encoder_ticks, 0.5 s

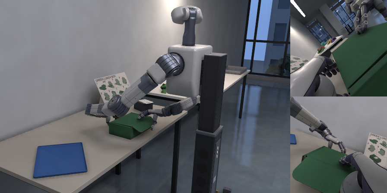R joints 5 36 -81 122 -56 -63 105, 315 -4 856, 41 40 -82, 90 0 44, 96, tips 13 -11 123, 21 105 125, 4 107 125, -13 109 121, -28 104 103. L joints 43 17 -53 48 -69 74 79, 532 35 822, -10 -43 -90, 21 87 -44, 58, tips 15 -10 124, 22 -83 125, 4 -83 126, -12 -83 122, -28 -86 109. Torso joints 788. Base. Camera -541 1512 1509, 48 -84 -26, -86 -50 3
2106,2462,1122,3432,1411,1332,3246,96,13,-11,123,21,105,125,4,107,125,-13,109,121,-28,104,103,2539,2245,1444,2599,1260,2895,2947,58,15,-10,124,22,-83,125,4,-83,126,-12,-83,122,-28,-86,109,788,0,0,2048

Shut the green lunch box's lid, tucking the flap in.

2113,2463,1126,3449,1453,1326,3226,96,15,-12,123,21,105,124,4,106,125,-13,104,122,-28,104,102,2539,2246,1444,2602,1259,2895,2949,58,15,-10,124,21,-84,126,4,-83,126,-12,-84,122,-28,-86,109,787,0,0,2048
